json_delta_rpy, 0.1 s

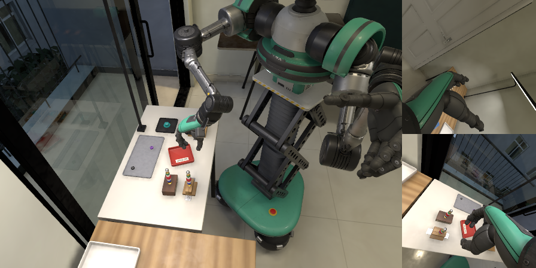R 492 -11 218, -2 5 -100, 48 -87 -5, 34, tips 15 22 124, 24 71 126, 6 72 125, -10 40 66, -21 39 60. L 477 416 612, 95 -30 6, -30 -90 31, 96, tips 15 12 123, 21 -106 124, 4 -106 125, -13 -107 122, -28 -104 102. Camera 821 504 912, -41 -56 -72, -78 62 -4

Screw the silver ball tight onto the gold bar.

{"right": {"position": {"x": -4.1, "y": -1.4, "z": 5.2}}}
